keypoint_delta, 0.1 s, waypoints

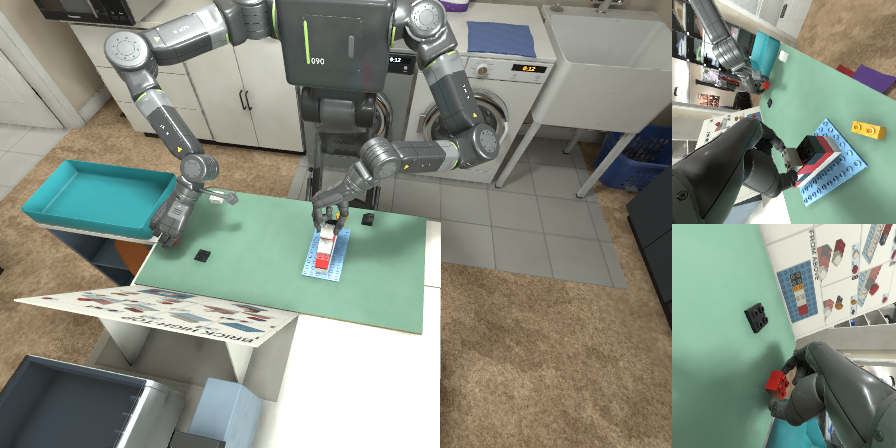R -457 751 501, -58 81 11, -17 0 -98, 26, tips 15 19 124, 15 76 125, 6 43 74, -10 40 67, -22 39 60. L -30 684 473, -10 87 -48, 98 -1 -21, 15, tips 15 -26 124, 15 -67 125, 7 -45 63, -10 -43 56, -22 -41 51. Base. Camera 781, -1 81 58, 100 1 0

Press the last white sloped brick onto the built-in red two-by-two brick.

R500500501501500502500500493t500500500i500500500m500500500r500500500l501500499 L500506500486501504513500497t502473491i503525491m500500500r500500500l500500500 B500500500
